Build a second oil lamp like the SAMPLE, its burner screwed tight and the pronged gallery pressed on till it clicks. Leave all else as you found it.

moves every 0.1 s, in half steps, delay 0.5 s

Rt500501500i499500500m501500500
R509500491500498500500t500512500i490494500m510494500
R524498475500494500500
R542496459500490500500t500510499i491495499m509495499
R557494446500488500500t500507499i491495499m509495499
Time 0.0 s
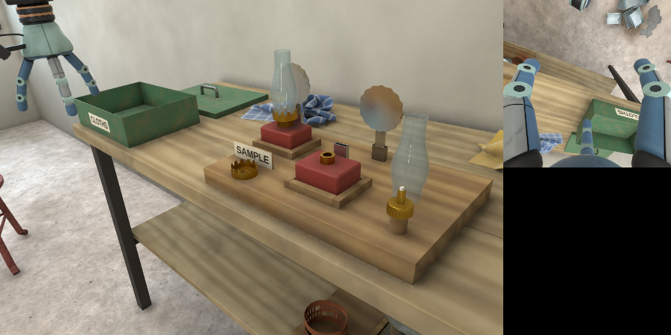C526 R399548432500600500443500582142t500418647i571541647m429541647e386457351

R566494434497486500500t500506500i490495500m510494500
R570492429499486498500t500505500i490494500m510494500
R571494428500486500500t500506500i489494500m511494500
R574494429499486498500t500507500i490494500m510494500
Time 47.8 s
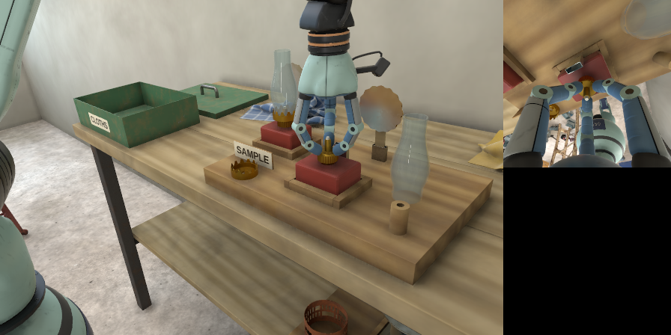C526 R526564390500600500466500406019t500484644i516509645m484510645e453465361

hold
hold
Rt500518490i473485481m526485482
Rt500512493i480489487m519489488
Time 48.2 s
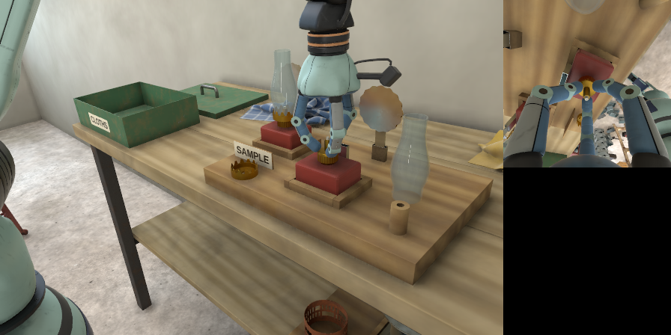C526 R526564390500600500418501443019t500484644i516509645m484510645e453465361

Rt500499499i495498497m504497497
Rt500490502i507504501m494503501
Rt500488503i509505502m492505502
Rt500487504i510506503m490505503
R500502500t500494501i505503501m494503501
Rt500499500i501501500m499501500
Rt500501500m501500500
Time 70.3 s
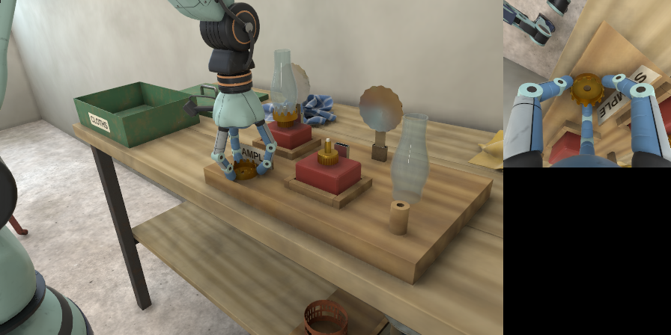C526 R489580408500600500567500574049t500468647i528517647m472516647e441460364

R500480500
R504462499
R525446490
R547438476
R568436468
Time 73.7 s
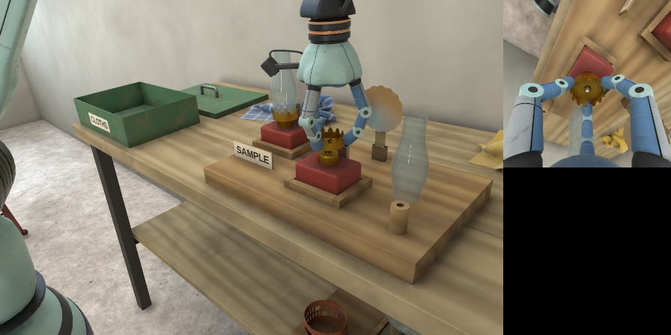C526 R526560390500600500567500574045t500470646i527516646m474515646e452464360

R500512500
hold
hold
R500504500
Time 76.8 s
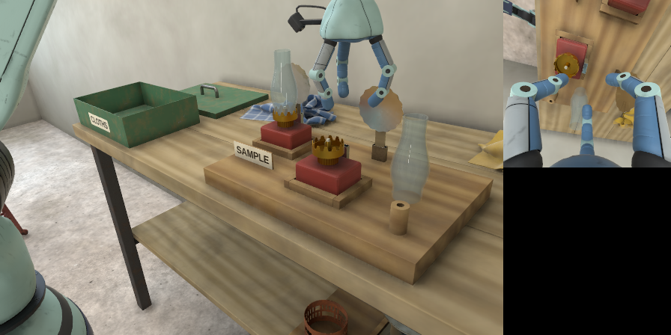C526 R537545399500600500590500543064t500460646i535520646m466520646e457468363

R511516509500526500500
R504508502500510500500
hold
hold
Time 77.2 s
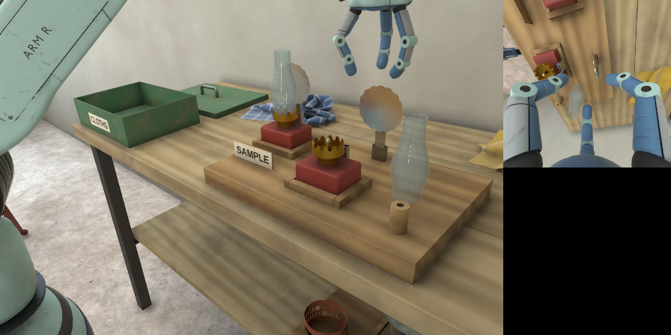C526 R550537409500600500600500495064t500460646i535520646m466520646e471481370

R501512502t500503500i497499500m503498500
R502528503t500511500i490495500m510494500
R502538503t500511500i490494500m510494500
R501542502t500511500i490494500m510494500
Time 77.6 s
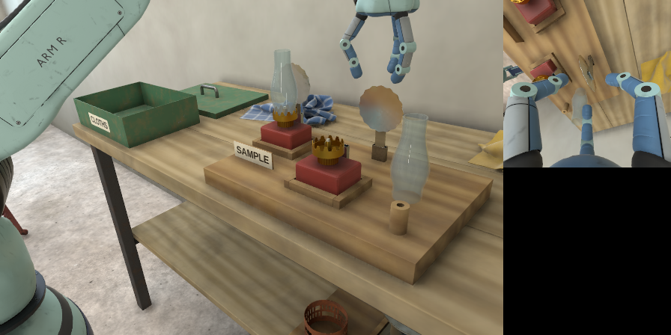C526 R552540411500600500598500478064t500460646i535520646m466520646e475486373

R500540500t500504500i496498500m501500500
R498536501t500506498i492495497m509495497
R498528501t500504500i497498500m504498500
R500520500t500503501
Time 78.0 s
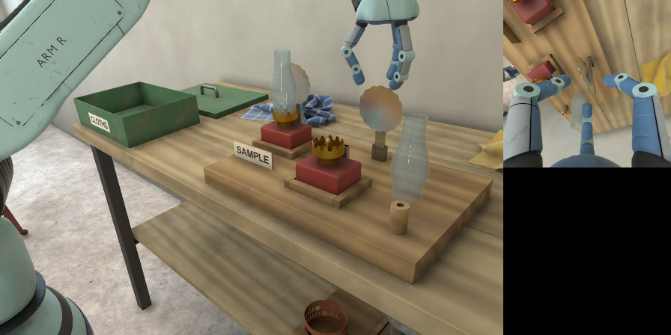C526 R553544411500600500598500479051t500467646i529517646m471517647e475486373

R502512499t500500501m499500501
R500504500t500509496i488493495m512493494
Rt500501500i499499500m501499500
Rt500506498i493496497m508496497
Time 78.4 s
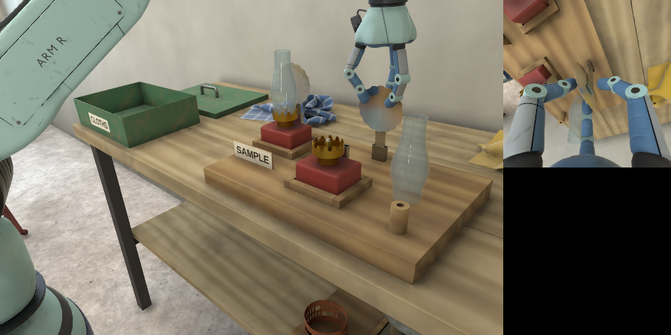C526 R553552412500600500598500479032t500476645i521512645m479512645e475486373

Rt500496502i503502502m496502502
Rt500500501i501501502m499501502
Rt500501502i500500503m500500503
hold
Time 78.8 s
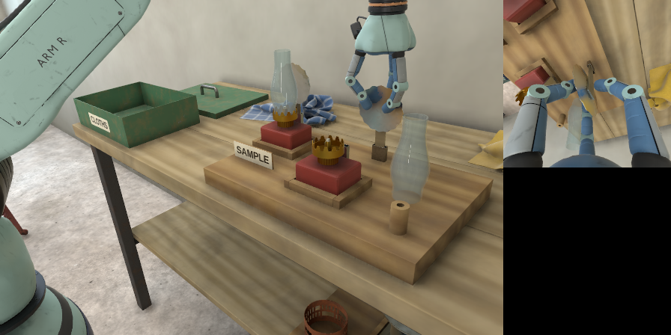C526 R553554412500600500598500479018t500482644i514508644m486508644e475487373

Rt500504500i496498500m504498500
Rt500505500i495497500m505497500
Rt500505500i495497500m505497500
Rt500505500i499500500m505497500
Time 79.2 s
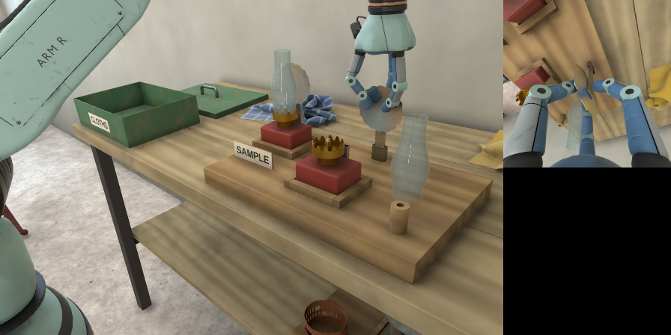C526 R553554412500600500598500479022t500480646i516509646m484509646e475487373

Rt500505500i500500499m506497499
Rt500499500m507497499
Rt500503498i494497497m506498497
Rt500514492i479488488m519490487
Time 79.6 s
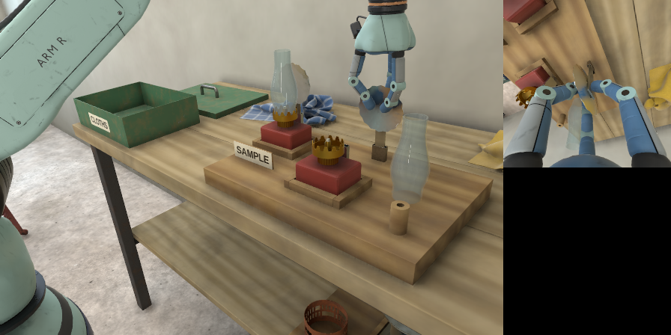C526 R553554412500600500598500479012t500486647i513507647m488506647e475486373

Rt500525484i467482475m530484473
Rt500527480i463479466m534482466
R500488500t500526481i464479467m533483467
R500472500
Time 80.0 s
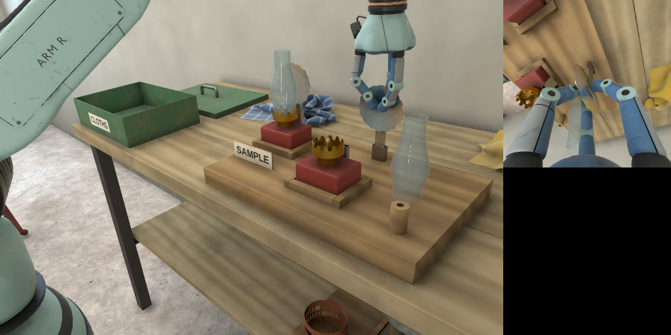C526 R553554412500600500598500479008t500489646i514508647m492503647e475486373

R499456498
R499444498
R483440487
R462440471m533483468
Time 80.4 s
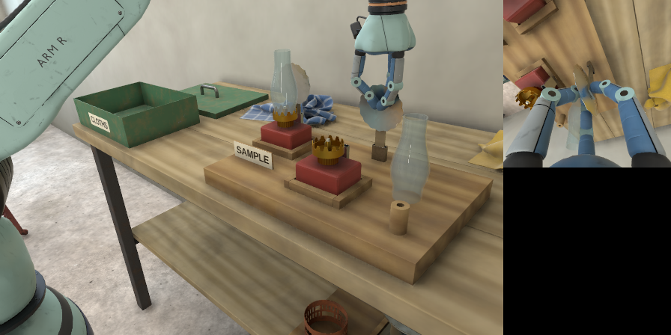C526 R553553412500600500598500479001t500493644i511507646m494501645e475486373

R445446458
R436458453
R440470455
R445476458
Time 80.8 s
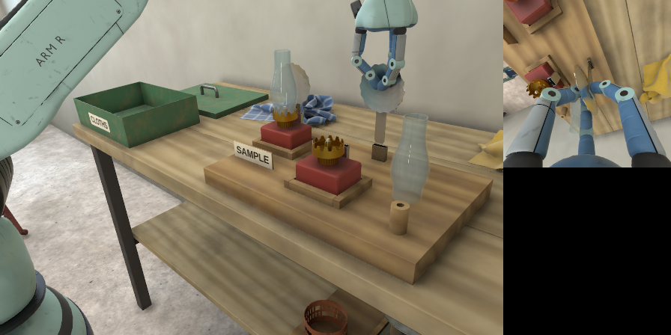C526 R551542411500600500598500479001t500493644i511507646m494501645e474484372

R458486469
R469496478
R485502489
hold
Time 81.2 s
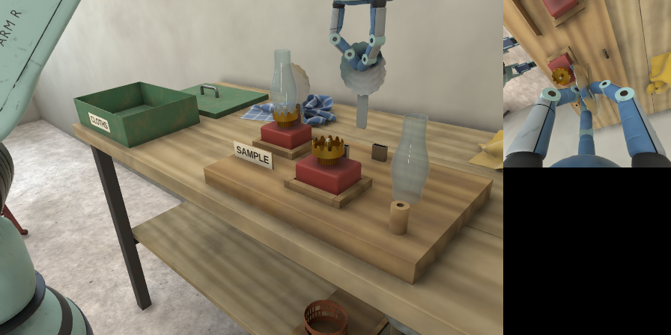C526 R538533401500600500598500479001t500493644i511507646m494501645e459469364

hold
R503508500500498500500
R503518500502496499500
R501524502503496500500
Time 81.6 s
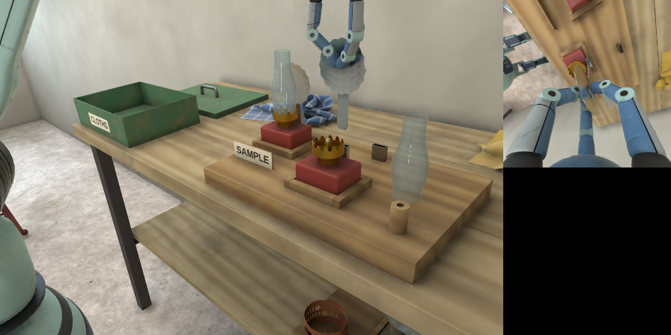C526 R531531396500600500598500479001t500493644i511507646m494501645e453464361

R501522502
R501516502500498500500
R500512500
hold
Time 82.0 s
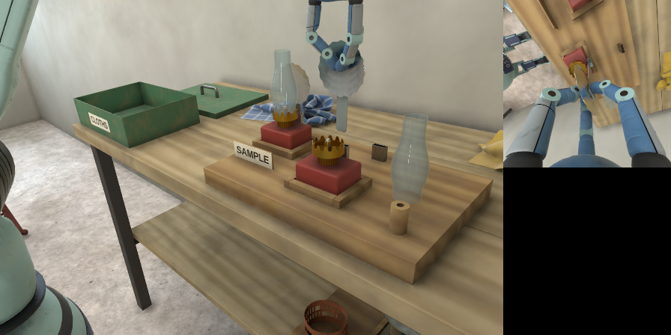C526 R532533396500600501598500480001t500493644i511507646m494501645e452464361

hold
hold
R503502500
hold
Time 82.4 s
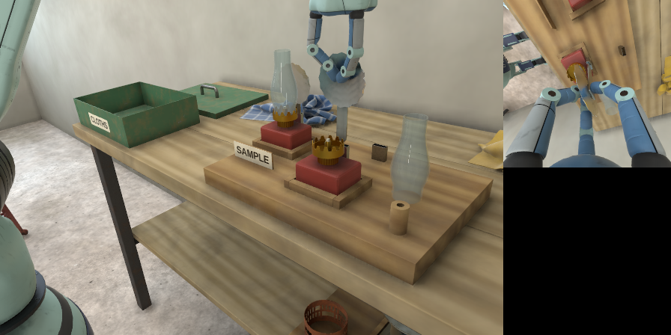C526 R532537396500600501598500482001t500493644i511507646m494501645e453465361

R500504500
R500504500
R500506500
R500508500
R500506500
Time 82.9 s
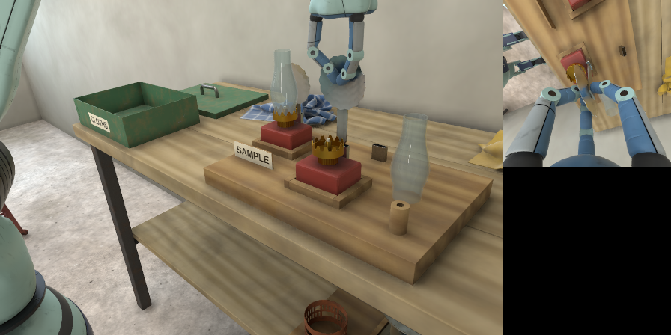C526 R532538396500600501598500482001t500493644i511507646m494501645e453465361

hold
hold
R500508500
R500518500
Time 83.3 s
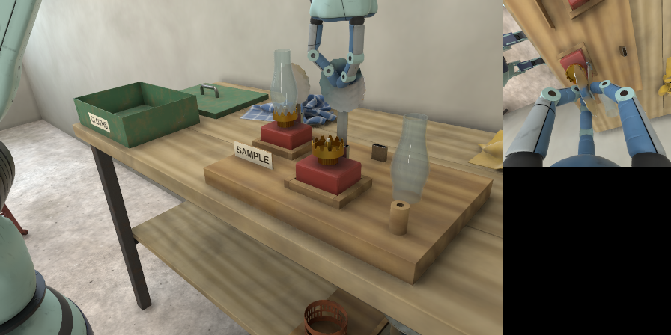C526 R532539396500600501598500482001t500493644i511507646m494501645e453465361

R500526500
R500528500
R500526500i465478468
R500522500
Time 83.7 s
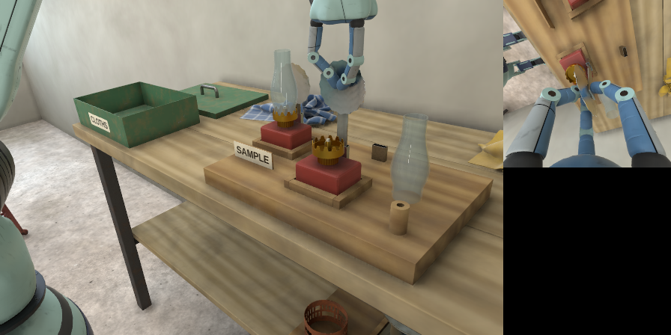C526 R532539396500600501598500482001t500493644i511507646m494501645e453465361

R500516500
R500512500
hold
hold
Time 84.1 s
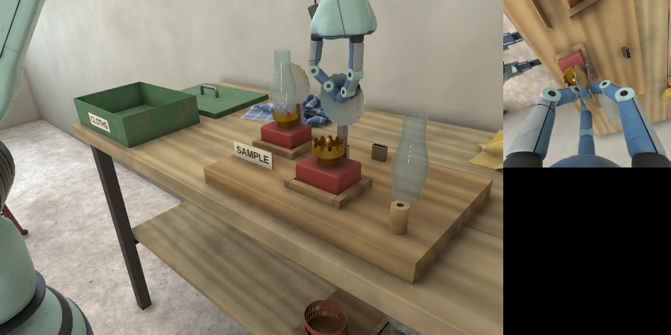C526 R532545396500600501598501482001t500493644i511507646m494501645e454465362

Rt500520487i472483478m526487478
R499500498t500507496i489493494m510495494
Rt500499500i501500500m499500500
R499500498t500497500i502501500m498501500
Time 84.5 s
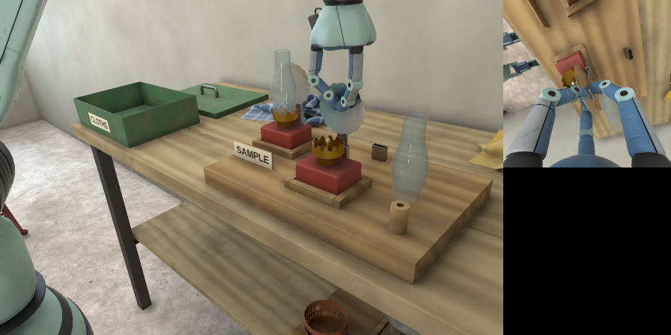C526 R532548396500600501598500482001t500493644i511507646m494501645e455466362

R499500498t500496500i503502500m496502500
Rt500484501i514508499m484511500
Rt500480502i519510499m480514501
Rt500484501i512506500m484511501
Ri504502501m492506501
Rt500497500
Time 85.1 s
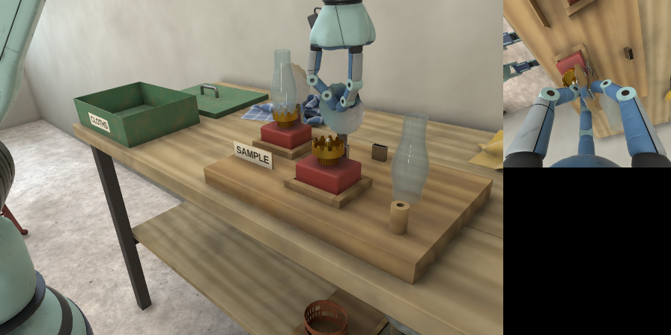C526 R532548396500600501598500482007t500490645i514509647m492502646e454466362

R500490500
R500476500497500500500i499499500
R500460500
R500450500
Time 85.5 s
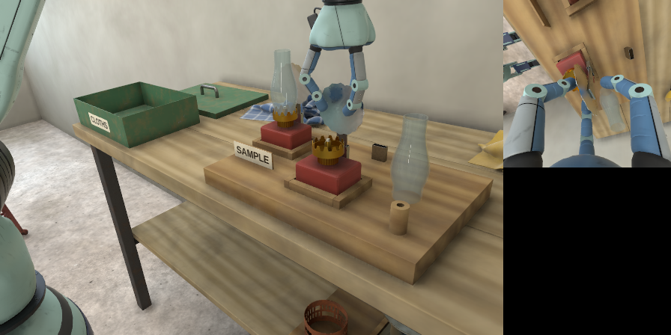C526 R532548396500600501598500482046t500471646i529517646m474514646e454466362

R521450485
R548458465
R571476451
R580494444
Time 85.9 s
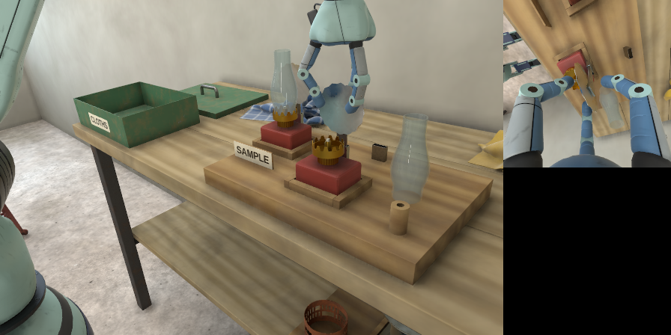C526 R532546396500600501598500482047t500469646i528516647m473515647e454465362

R576514447
R563526454
R544532468
R523534484
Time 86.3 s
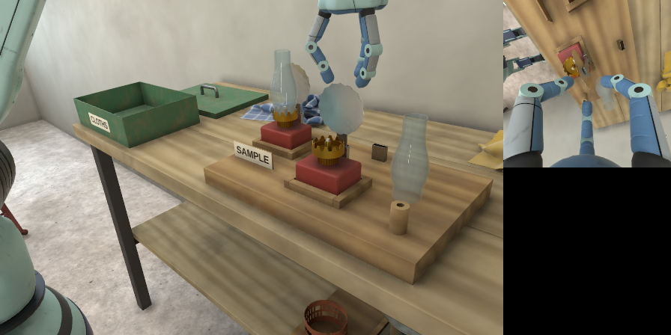C526 R537535392500600500598500482047t500469646i528516647m473515647e456466361

R508524494
R502510499
hold
hold
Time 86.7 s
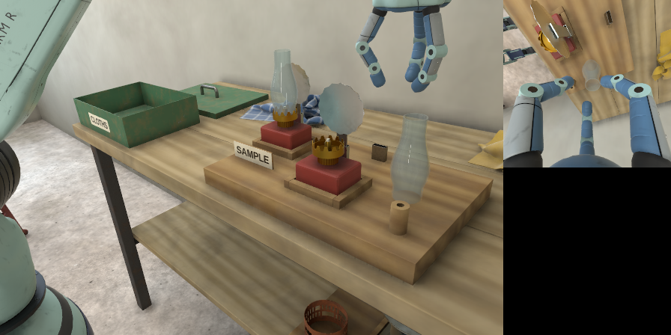C526 R553537381499600500598501482047t500469646i528516647m473515647e469475359

R500512500t500501500i497499499m502499499
R499524498t500505499i492496498m507496498
R499530498t500502499i496498499m503498499
R500530500t500500501i501501500m499501500
